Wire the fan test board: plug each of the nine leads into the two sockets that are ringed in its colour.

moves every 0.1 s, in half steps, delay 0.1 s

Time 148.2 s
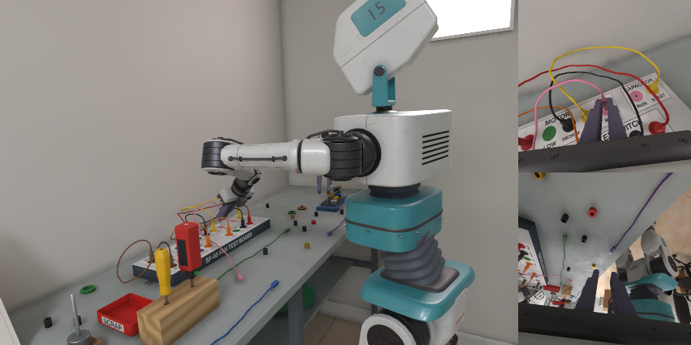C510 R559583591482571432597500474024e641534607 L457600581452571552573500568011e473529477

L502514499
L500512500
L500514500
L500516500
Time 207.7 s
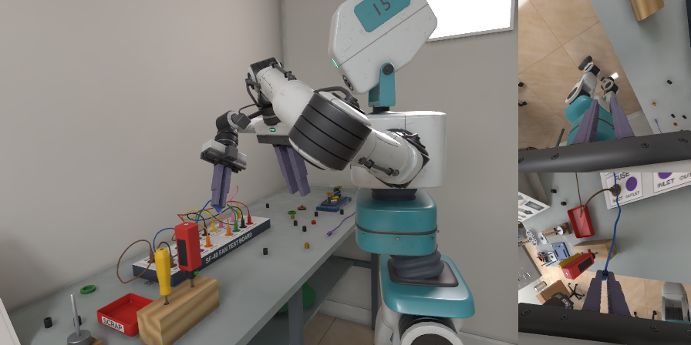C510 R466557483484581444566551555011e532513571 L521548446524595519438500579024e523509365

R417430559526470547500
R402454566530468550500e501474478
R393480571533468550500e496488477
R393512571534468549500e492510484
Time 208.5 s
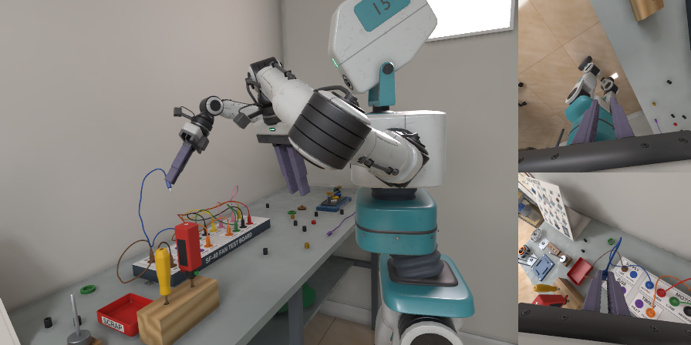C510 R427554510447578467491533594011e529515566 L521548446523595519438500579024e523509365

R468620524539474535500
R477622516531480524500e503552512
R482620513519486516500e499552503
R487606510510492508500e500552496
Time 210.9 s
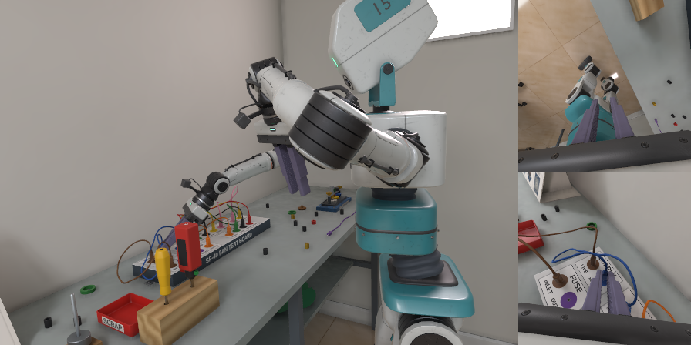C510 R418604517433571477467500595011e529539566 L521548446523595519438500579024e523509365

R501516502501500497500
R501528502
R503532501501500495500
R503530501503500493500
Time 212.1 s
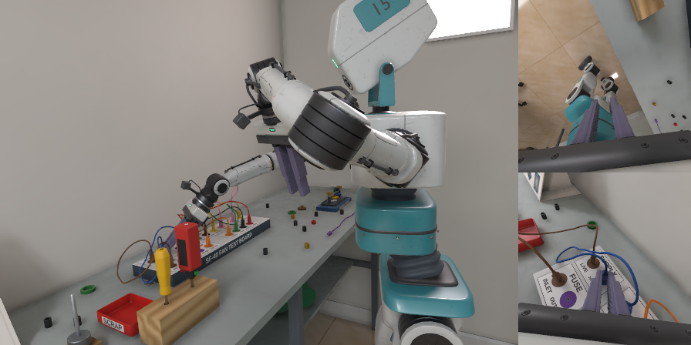C510 R418605517433571476467500594011e529540565 L521548446524595519438500579024e523509365

hold
R501496502500500500513
hold
hold
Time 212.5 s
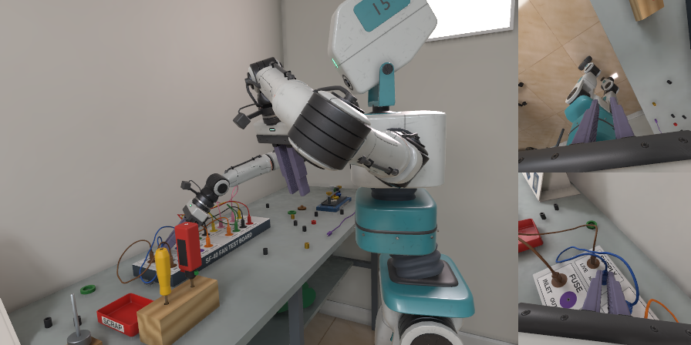C510 R418605517433571477468500595011e529540565 L521548446524595519438500579024e523509365

hold
hold
hold
R511480503e503478517
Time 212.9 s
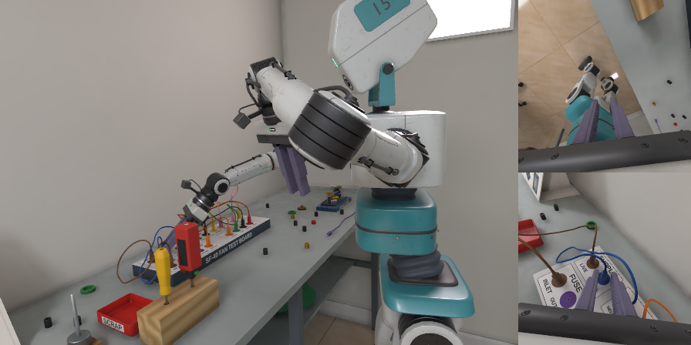C510 R418605517433571477468500595024e529540566 L521548446524595519438500579024e523509365

R526454508
R543428517
R558414519499500498500
R573412517494502494500e540442571
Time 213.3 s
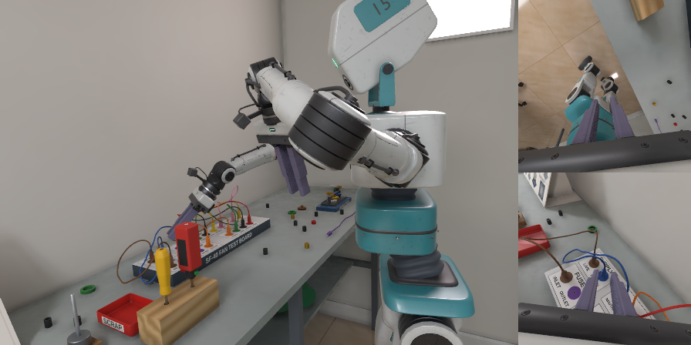C510 R425593520433570477468500595024e531532574 L521548446524595519438500579024e523509365

R587424509487504487500e543448565
R602462495471510471500e544470558
R614498483455518457500
R620512486451522450500
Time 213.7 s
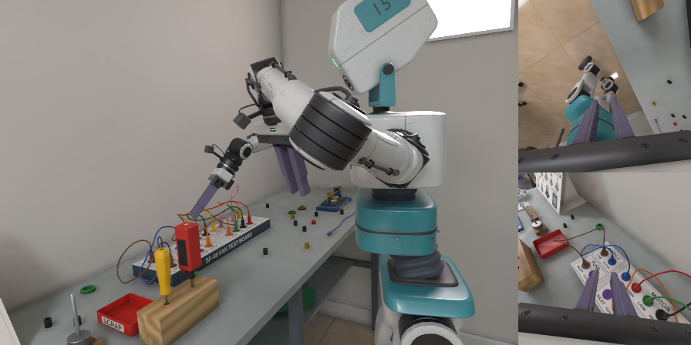C510 R446581521442576470476520595024e540522588 L521548446524595519438500579024e523509365

R623510496452520447500
R628504515455520448500e568520562
R628500531460520449500e579514562
R623500543464518452500e586514558
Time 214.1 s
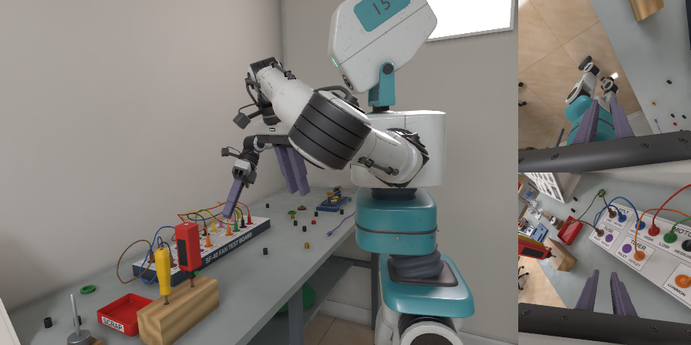C510 R473582522465579450506555584024e553526601 L521548446524595519438500579024e523509365

R619500550468518454500
R616500557469520456500
R613504560473522458500
R609506565475524459500
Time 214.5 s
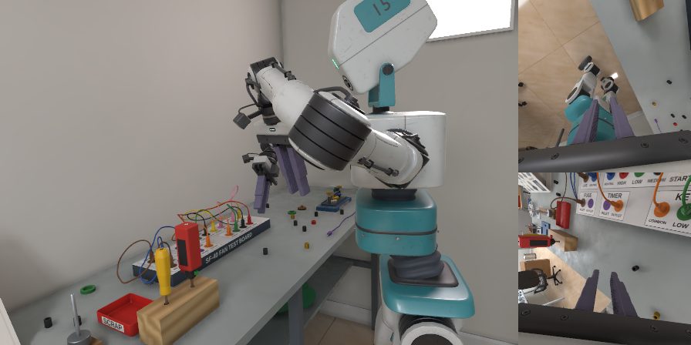C510 R499582534482575436538565565024e573529613 L521548446524595519438500579024e523509365

R607512566477528458500
R606516567478532460500
R604520568480538458500
R599524569479544457500
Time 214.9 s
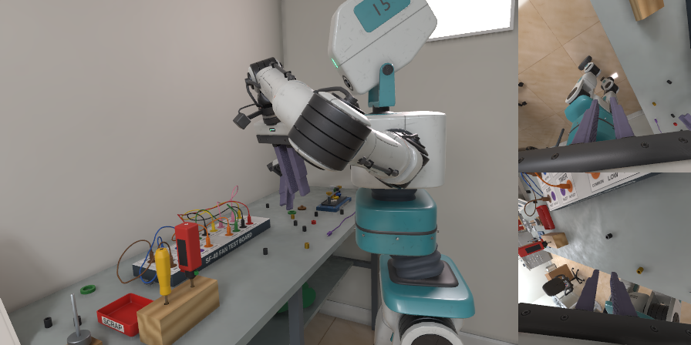C510 R522584549486568428569559542024e599531618 L521548446524595519438500579024e523509365

R595526569480550456500
R589528568483554456500
R588528566486554457500
R589532563490554457500e597480456
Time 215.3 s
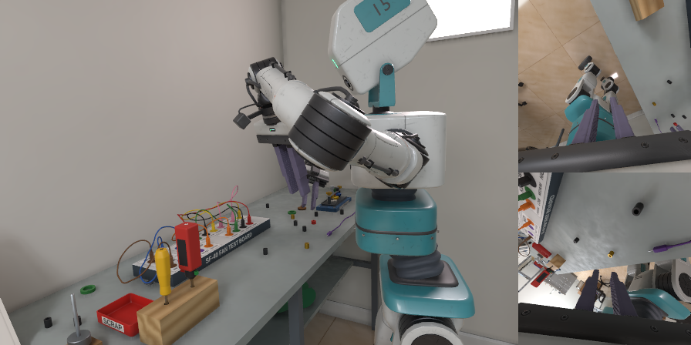C510 R543590564478563425594534501024e627529614 L521548446524595519438500579024e523509365

R589538559497554455500e585480451
R576546545500544461500
R559554528501532471500
R530552508503518482500
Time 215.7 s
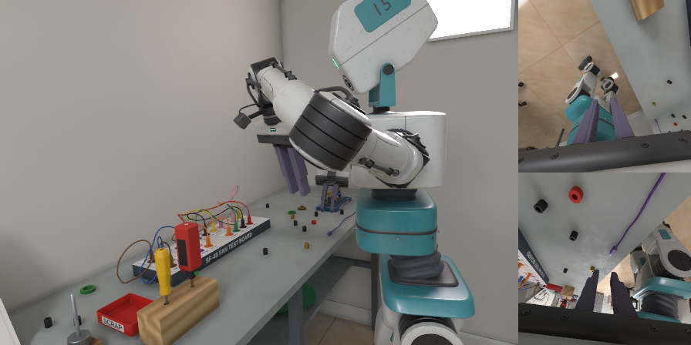C510 R561599575471568433594505465024e646523604 L521548446524595519438500579024e523509365

R510540494502508492500
R501522495
hold
hold
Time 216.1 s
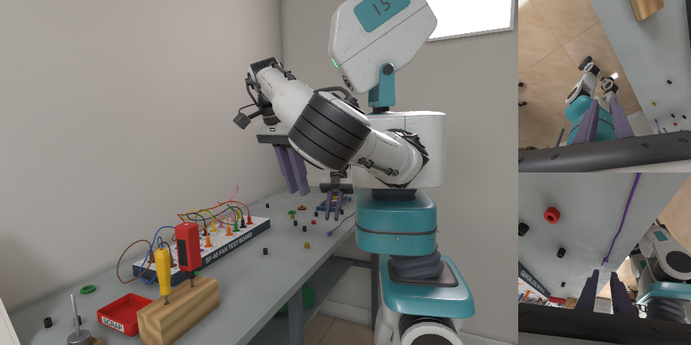C510 R563606575471571435591500459024e646522604 L521548446523595519438500579024e523509365

hold
R496504493507488496500
R495506487511474491500
R494508483506456494500
R494510483493450500500
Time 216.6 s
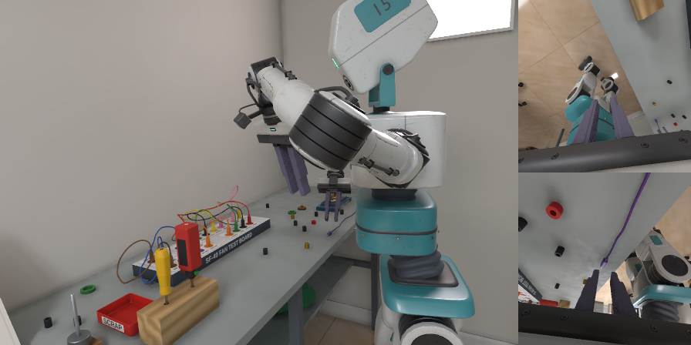C510 R562607573483575436596498472024e638524609 L521548446523595519438500579024e523509365

R495514484476476507500
R495516487468510512500
R493516492484534508500
R493516497503542498500
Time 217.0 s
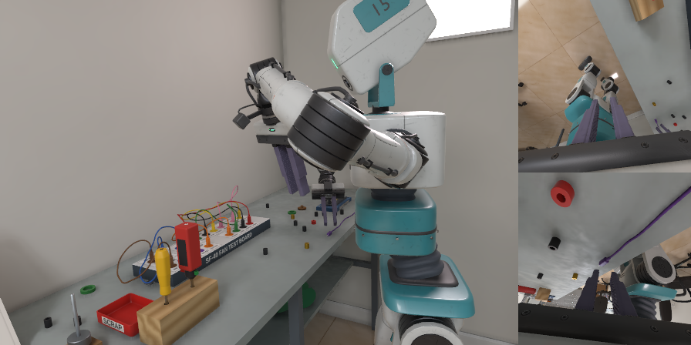C510 R561610570488563423599501485024e632527612 L521548446524595519438500579024e523509365

R496520498515534493500
R498526497516522492500
R499528498511512496500
R500524500506504499476
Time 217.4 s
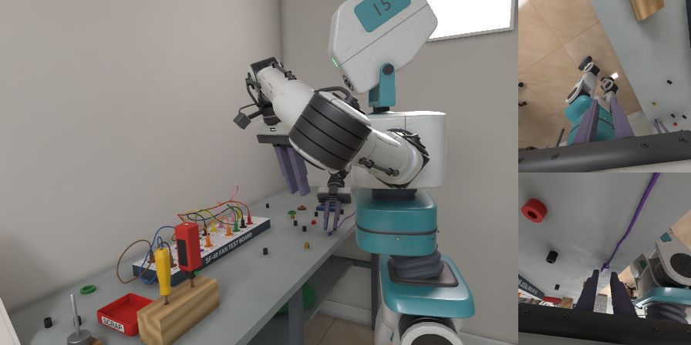C510 R560615569472569433592500461024e639523609 L521548446523595519438500579024e523509365

R500514500
R500506500500500500500
hold
hold
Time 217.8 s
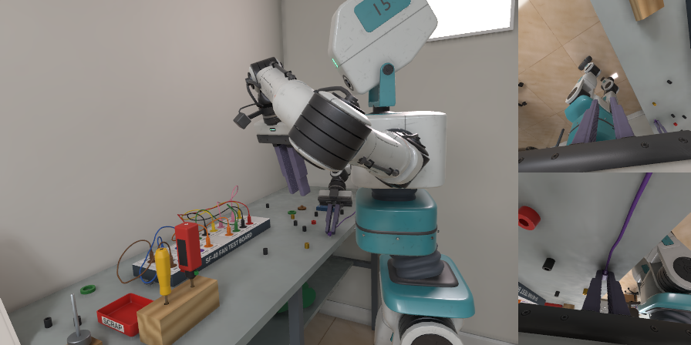C510 R561618569471571435591500459011e638523609 L521548446523595519438500579024e523509365

hold
R494482490e509502495
R487458475e517494490
R483430459e526490485
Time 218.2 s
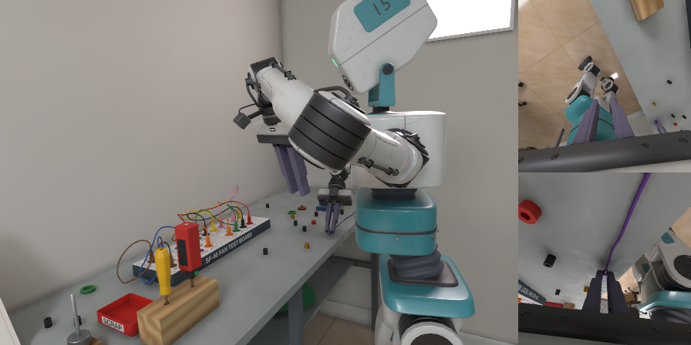C510 R559615567471571436591500459011e639523609 L521548446524595519438500579024e523509365

R480410447
R477400442500498500500
R473398439501496502500
R472398438499494503500
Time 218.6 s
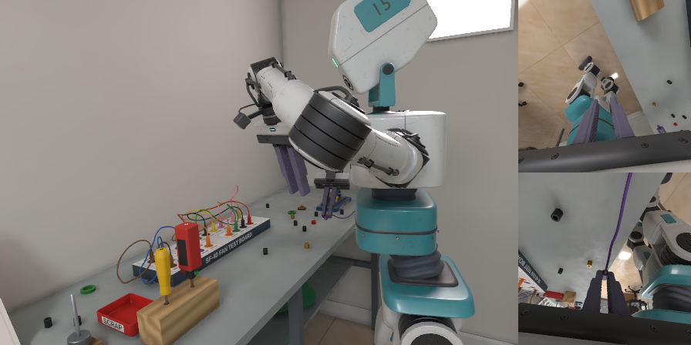C510 R554592554472572437592501460011e644520605 L521548446524595518438500579024e523509365

R471398436499494503500
R467396438502492503500
R464398440503490505500
R462400437504488507500
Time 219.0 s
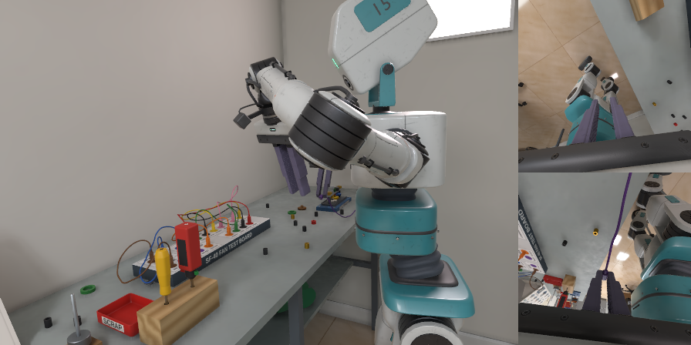C510 R547570541474574438594504466011e635523611 L521548446523595518438500579024e523509365

R460402433504484507500
R450406432507482508500e329522537
R441414433508480509500e310500518 Le500500500
R429424433511480510500e311478492
